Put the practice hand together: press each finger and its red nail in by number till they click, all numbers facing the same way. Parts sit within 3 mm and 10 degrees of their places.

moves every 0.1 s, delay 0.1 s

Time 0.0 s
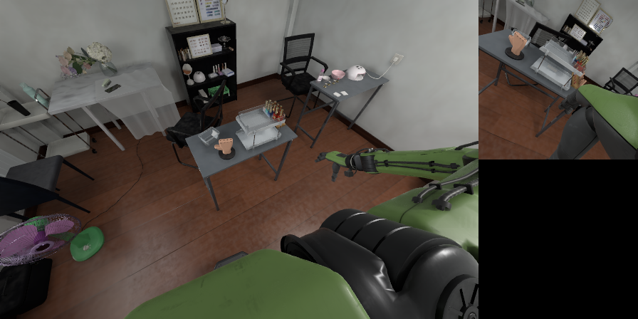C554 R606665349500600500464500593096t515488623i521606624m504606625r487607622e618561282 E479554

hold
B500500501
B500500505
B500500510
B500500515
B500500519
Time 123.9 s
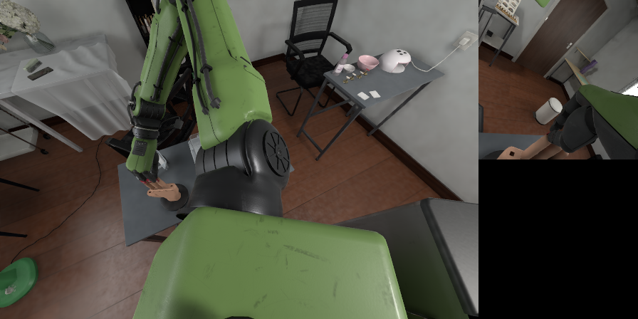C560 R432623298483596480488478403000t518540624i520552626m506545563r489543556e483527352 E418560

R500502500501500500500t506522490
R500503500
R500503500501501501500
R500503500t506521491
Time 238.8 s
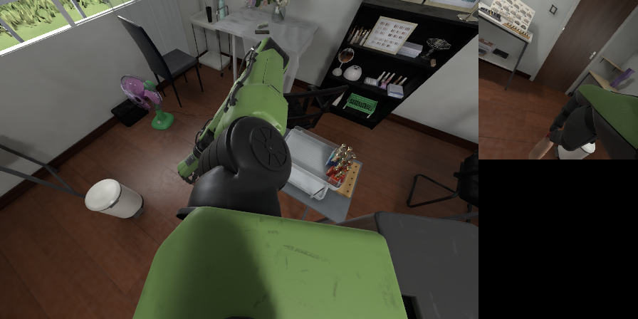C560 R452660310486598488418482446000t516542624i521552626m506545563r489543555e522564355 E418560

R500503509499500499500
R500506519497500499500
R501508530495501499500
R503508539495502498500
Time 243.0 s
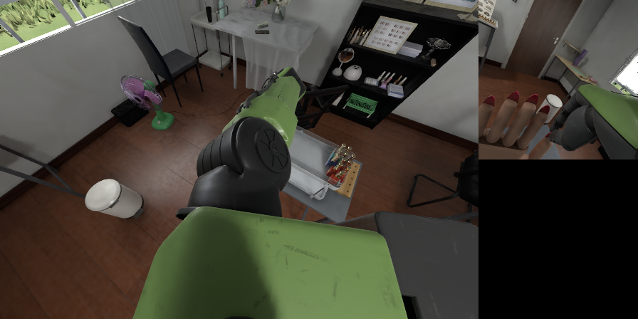C560 R510657389477596487408474472000t516542624i521552626m506545563r489543555e536578347 E418560

R498502499
R498502500501500500500
hold
hold
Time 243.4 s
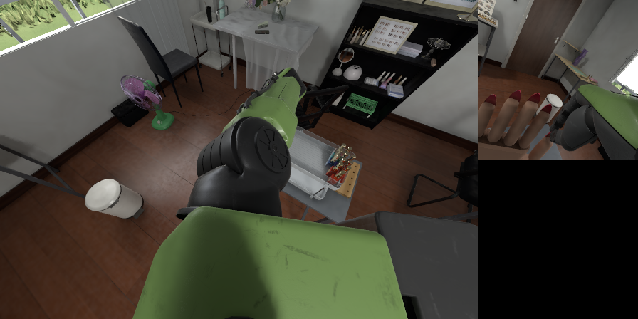C560 R510658388477597488407474472000t516542624i521552626m506545563r489543555e536578347 E418560

R500500499
hold
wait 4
R499502499
R498503499501500500500
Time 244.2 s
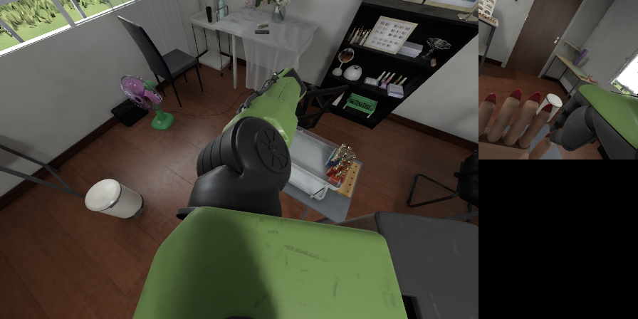C560 R510659388477597488407474472000t516542624i521552626m506545563r489543555e536578347 E418560

R499504499
R500503499501501499500
R500502500
hold
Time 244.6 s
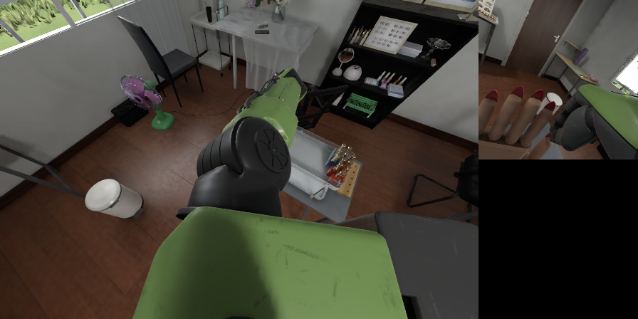C560 R509660388477597490407475472000t516542624i521552626m506545563r489543555e536578346 E418560

hold
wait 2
R500501499
R500502499
R501502499
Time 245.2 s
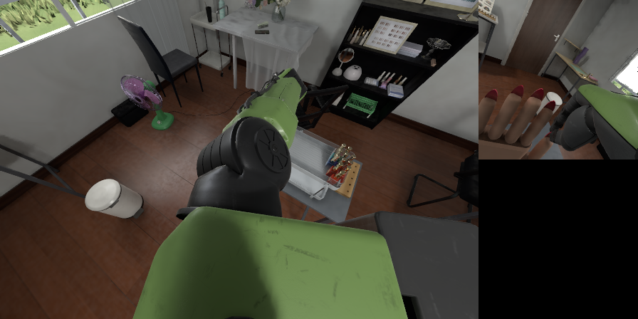C560 R509661388477597490407475472000t516542624i521552626m506545563r489543555e536578346 E418560

R501502499501500500500
hold
hold
Rt506512495i499485493
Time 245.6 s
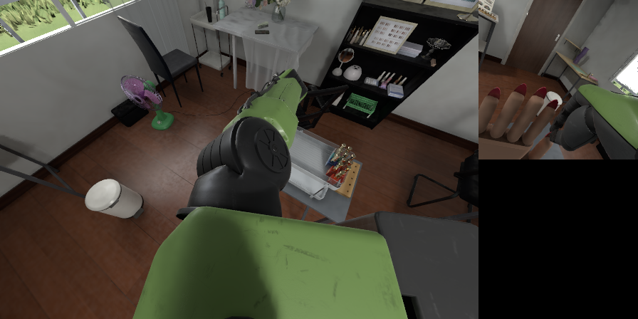C560 R509661388477597491407476472000t516542624i521552626m506545563r489543555e537578346 E418560

Rt502504499i499495498
Rt500499500i499501500
Rt500498500i499502500
Rt500496500i500503500
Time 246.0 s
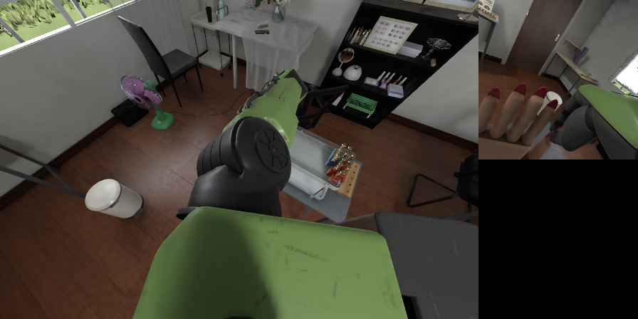C560 R509661388477597491407476472000t516541624i521554626m506545563r489543555e537578346 E418560

Rt501495500i500504500
Rt500492500i497507499m500499505r500498505
Rt500495501i496505500m500500506r500499505
Rt499497501m500500506r501499505
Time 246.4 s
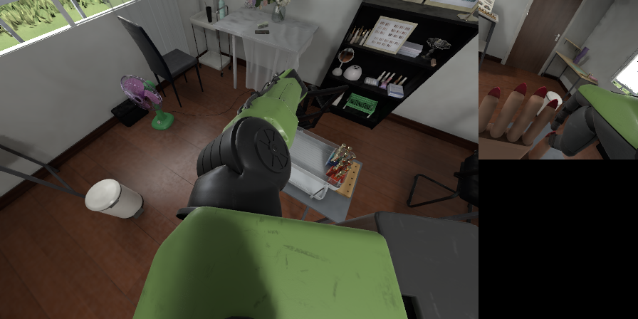C561 R509662388477597491407476472002t516534624i520559626m506544565r489542558e537578346 E418560

Ri497501500m500500506r501499506
Rm500499505
R499500500501499500500m500499504r500499504
R499500499501497499500i499500500
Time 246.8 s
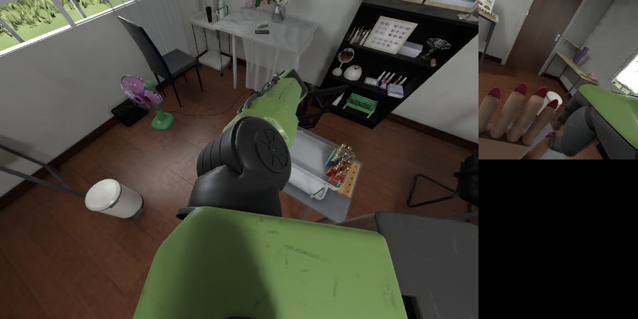C560 R509662388477597491407476472005t515533625i516561626m506544573r490540565e537578346 E418560

R500499498503493496500
R500500497505490494500
R499500497506488494500
R499500497505488494500
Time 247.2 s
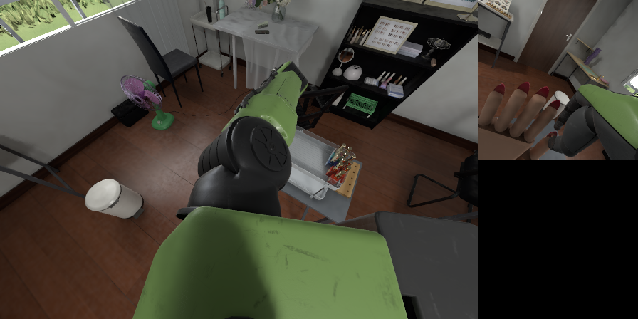C560 R509662387484599494410483460005t515533625i516561626m506543574r490540566e536575348 E418560

R499500498503492496500
hold
hold
hold
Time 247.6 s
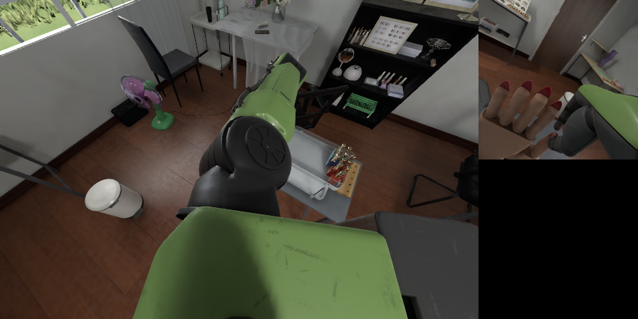C560 R510662387489599497413489451005t515533625i516561626m506543574r490540566e534570350 E418560

hold
Rt500506500i501494500
hold
Rt500506500i501494500
Rt500506500i501494500
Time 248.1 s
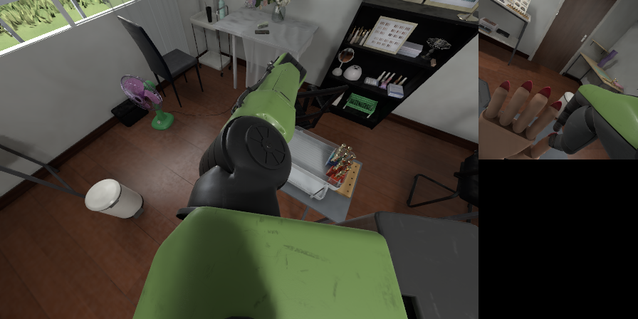C560 R509662387489599496413489451000t515537625i516557626m506543574r490540566e534570350 E418560

Rt500503499i500497499
Rt501510496i501490496m500500499r500500499
Rt502517493i503483493m500500497r500500497
Rt502520491i503480491
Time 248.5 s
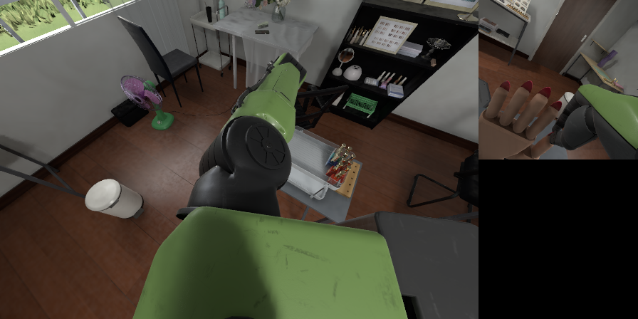C560 R509662387489599496413489452000t515540625i516554626m506544574r490540566e534570350 E418560

R500499500t502519492m500500497r500500497
Ri500481491m500500497r500500497
Rt502520491i500480490m500500497
R500500500t502521491i501479490m500500497r500500497
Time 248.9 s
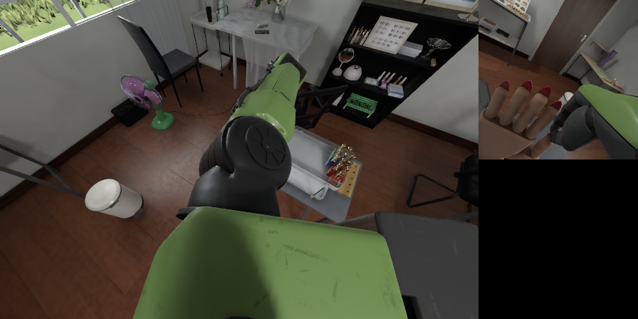C561 R509662387489599496413489452000t516541624i519552625m506544570r490540562e534570350 E418560

R500501500501500500500t504522491m500500497r500501497
R500502500m500500497
R501503500501501500500
R502506500502501500500m500500497r500501498
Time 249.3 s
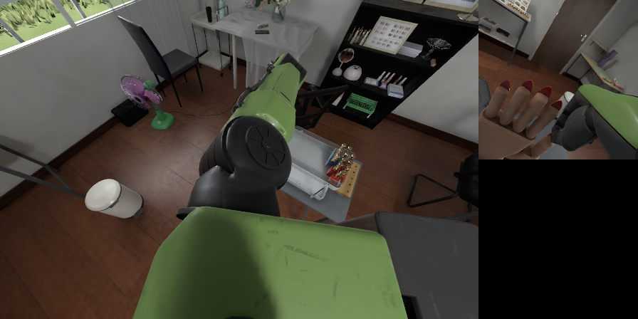C560 R509662387489599497413489451000t514541624i517553625m506544566r490541558e534570350 E418560

R503510501504502499500
R502510501
R501507501t504520491i504478489m500501499r500501499
R500503501498500500500
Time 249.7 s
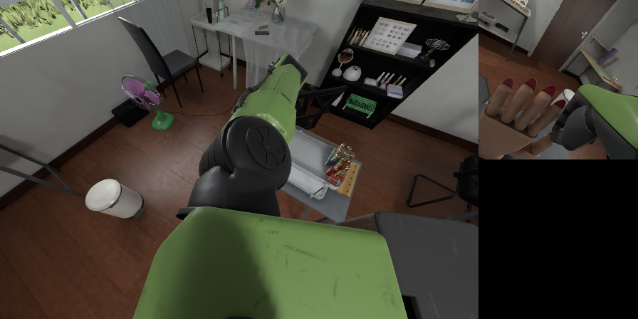C560 R510663389490599501412491453000t514542624i517553626m506544563r490542556e535571351 E418560

R499498500497499500500
R498496500497498500500
R499495500
R499495499
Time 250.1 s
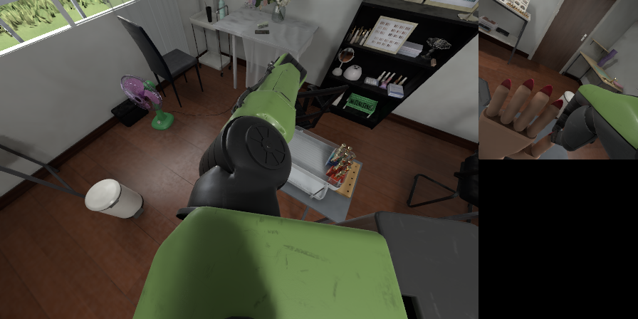C561 R510662387489599497413489452000t514541624i516553625m506545563r490543556e534570349 E418560

R499496499500500500500t503522490i504479490
hold
R500500500
hold
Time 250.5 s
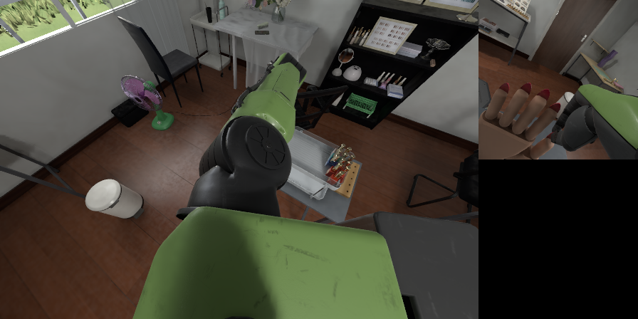C560 R509662387489599497413489451000t514542624i517553625m506545563r490543556e534570350 E418560

hold
R500498500499499500500
R500496500
R500494501498499501500
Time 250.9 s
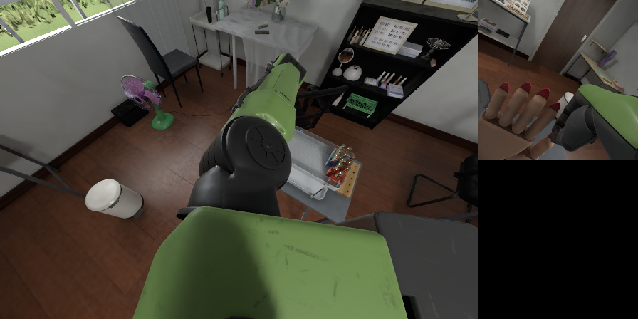C560 R509661387489599496414488451000t514542624i517553625m506545563r490543556e533570350 E418560

R499492500498499501500
R499492499498499500500
R499493499498499500500
R500496499
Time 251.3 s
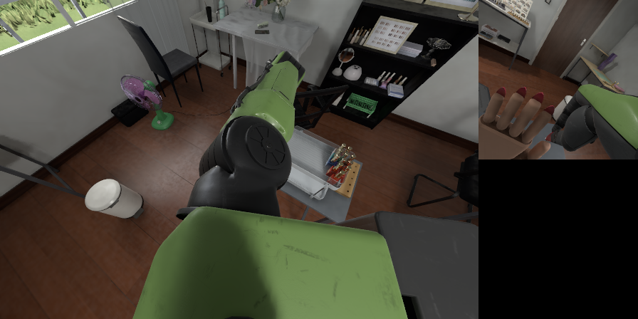C561 R509658387489599492414486450000t514542624i517553625m506545563r490543556e532570351 E418560

hold
hold
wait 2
R500502499501501501500
R501504499502501502500
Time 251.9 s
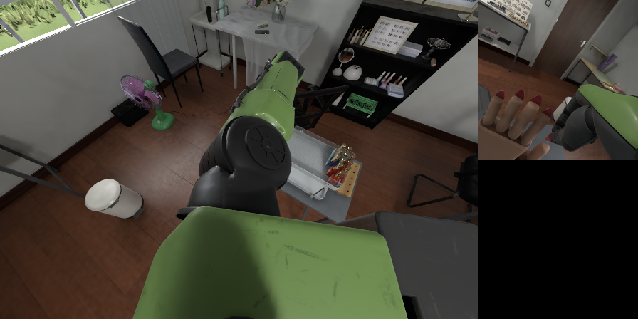C560 R509657387488599491415486450000t514542624i517553625m506545563r490543556e532569351 E418560

R501505499502501502500
R501505499502501501500
R500505499502501500500
R500505500502501499500
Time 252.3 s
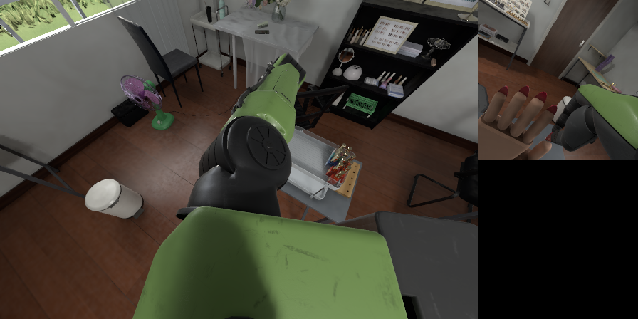C560 R509659387486599494414485451000t514542624i517553625m506545563r490543556e534571350 E418560

R500504499
R500504499501501500500
R500504499502501500500
R500504499t505522490
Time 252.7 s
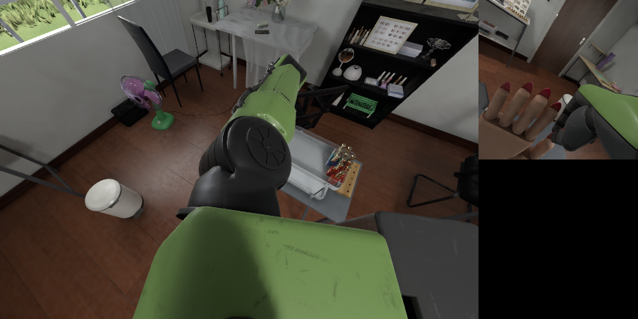C560 R510661387487599496414486452000t514542624i517553625m506545563r490543556e534571350 E418560

hold
hold
hold
R499501500
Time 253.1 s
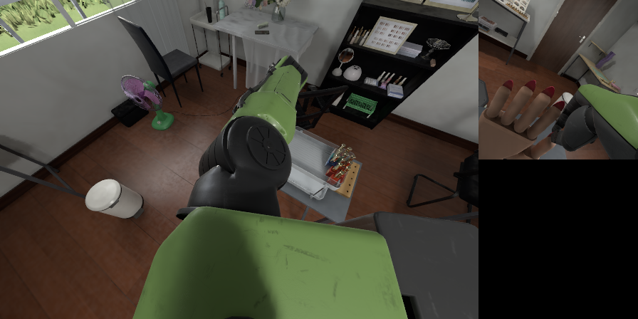C560 R510663387487599498413487452000t514542624i517553625m506545563r490543556e535572349 E418560

R499502500500500500500
R500503500501500500500
R500504500
R501507500502501499500
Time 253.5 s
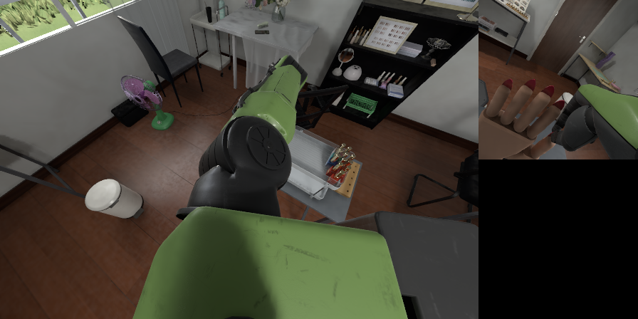C560 R510662387487599498413487452000t514542624i517553625m506545563r490543556e535572350 E418560

R502510500502502499500
R502509500
R501508500501501500500t504519492
R500504500499500500500
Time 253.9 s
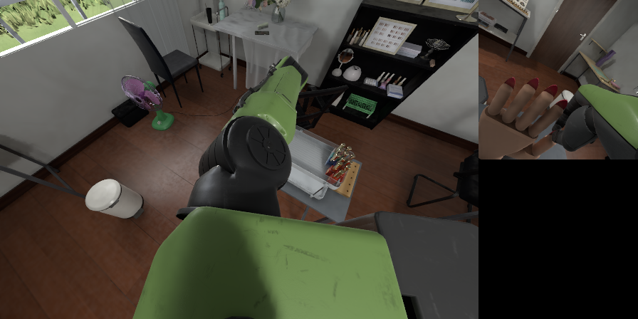C560 R510663388487599501413489452000t513543623i517554626m506545563r490543556e535572351 E418560

R499500500498499500500
R498499500498499500500
R499498499
R499498498499500500500
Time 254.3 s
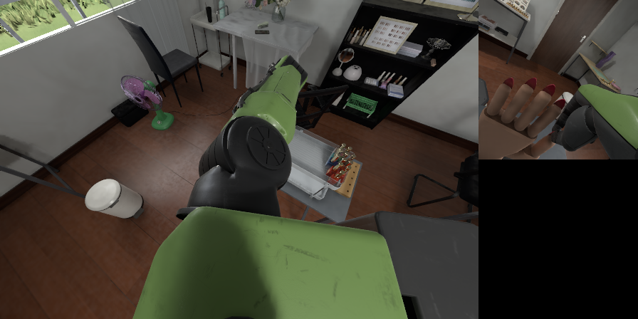C560 R510663387487599498413488452000t514542623i517553625m506545563r490543556e535571349 E418560

Rt504522490
hold
hold
hold
R499498500
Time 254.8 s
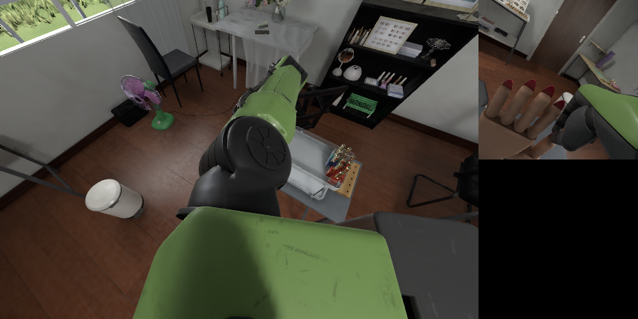C561 R510663386487599497413487452000t513541624i517553625m506545563r490543556e535572349 E418560

hold
hold
hold
R500500499t502512496i502489496
R500501499t499500500i500499500
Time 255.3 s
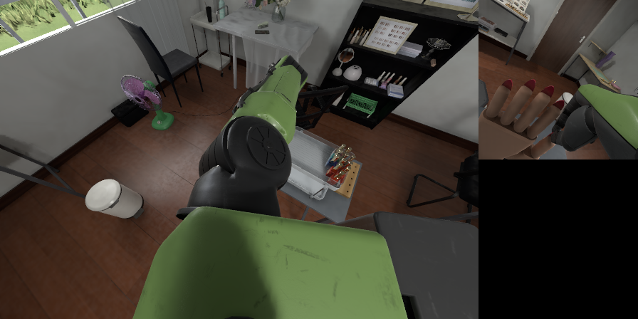C561 R510663386487599497413487452000t514541624i517553625m506545563r490543556e535571349 E418560

R500500500501500500500t500498500i500501500
Rt500497500i499503500
Rt501497499i500504499
R500500499500500500500t501492500i499509500m500500502r500499503
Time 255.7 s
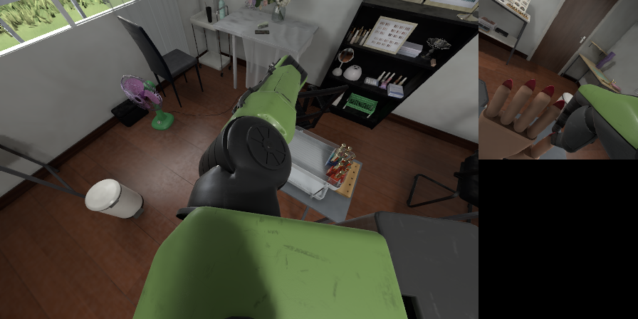C560 R510663387487599498413487452000t513538624i517554625m506545563r490543556e535571349 E418560

R500497499499500500500t501484500i498516500m500497504r500499505
R500492500498499500500t501483501i498517501m500499507r500499505
R500487502497498500500i499512500m500500504r500499506
R498482503496498501500t501494500m500501506r500499505
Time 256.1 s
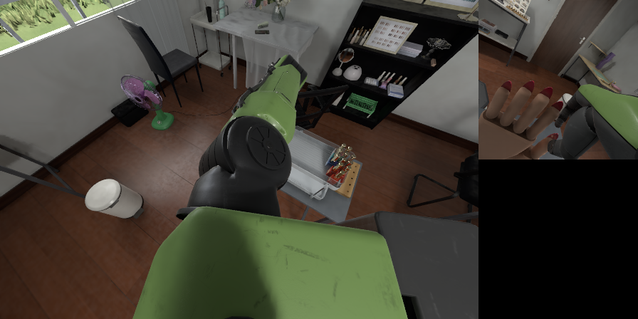C560 R509661387487599496414486451016t514525624i515569626m506543567r490542560e534571350 E418560

R496476507496498501500m500500505r500499504
R495472511497498501500
R493472515r500500501
R491475517501501500500r500500501
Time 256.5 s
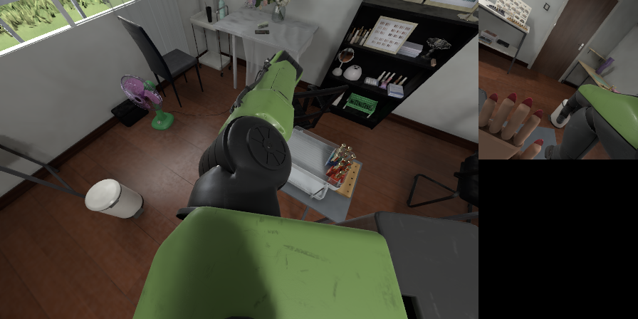C561 R508651390486598490416483449025t515519624i515575625m506543573r490540565e531569351 E418560

R491480518502502499500
R492486516503502499500
R495493509503501500500
hold
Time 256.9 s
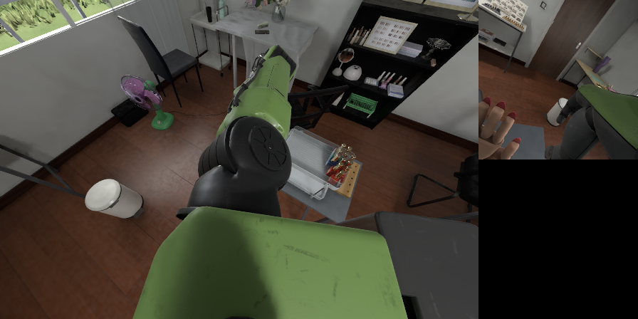C560 R505643397486599493415485450025t515519624i515575625m506543574r490540566e526567353 E418560

hold
hold
hold
hold
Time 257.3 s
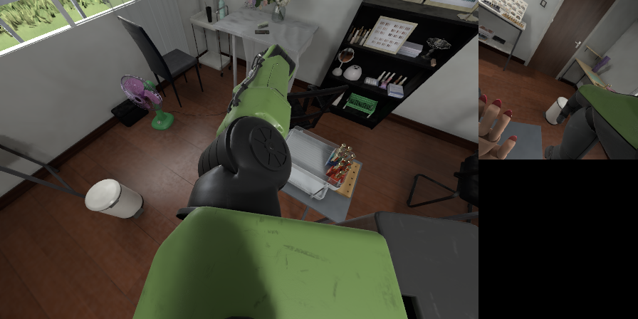C560 R504642398486599494415485450025t515519624i515575625m506543574r490540566e526567353 E418560

hold
hold
hold
hold
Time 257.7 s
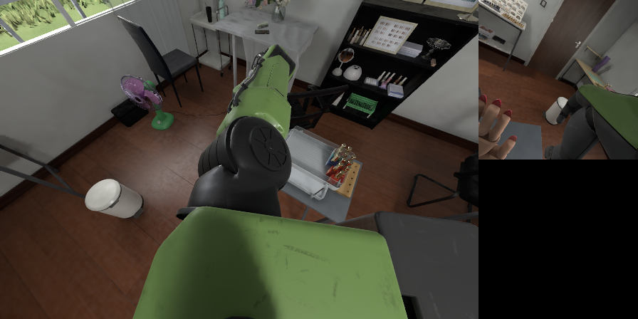C560 R504642398486599494415485450025t515519624i515575625m506543574r490540566e526567353 E418560

done
